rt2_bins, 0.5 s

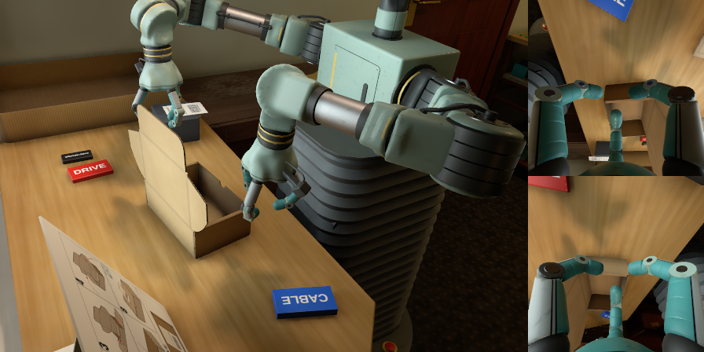R 497 -173 990, -1 12 -99, -96 27 4, 39, tips 0 -28 133, 24 14 133, -24 14 133. L 436 190 981, 3 -12 -99, 83 56 -4, 39, tips 0 28 132, 24 -14 133, -24 -13 132. Base. Camera 773 750 1482, -43 -71 -55, -88 48 6

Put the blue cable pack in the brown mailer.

0 123 108 128 130 119 207 185 128 128 128 128 128 128 128 128 128 117 145 134 128 119 49 185 128 128 128 128 128 128 128 128 128 128 128 128
